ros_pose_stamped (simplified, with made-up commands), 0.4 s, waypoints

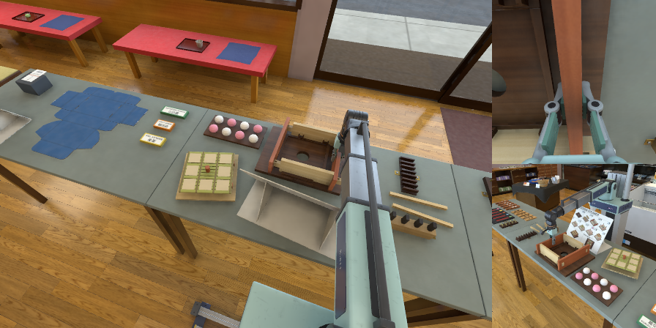R 785 34 59, 0 0 -100, -1 -100 0, 15. Base. Camera 25 194 886, 57 20 -79, 33 -94 0
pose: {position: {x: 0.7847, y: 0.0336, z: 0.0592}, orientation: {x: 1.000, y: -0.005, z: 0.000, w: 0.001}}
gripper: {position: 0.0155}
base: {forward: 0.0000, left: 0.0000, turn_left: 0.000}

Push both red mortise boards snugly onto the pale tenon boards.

pose: {position: {x: 0.7850, y: 0.0580, z: 0.0592}, orientation: {x: 1.000, y: -0.007, z: -0.001, w: 0.000}}
gripper: {position: 0.0000}
base: {forward: 0.0000, left: -0.0001, turn_left: 0.000}
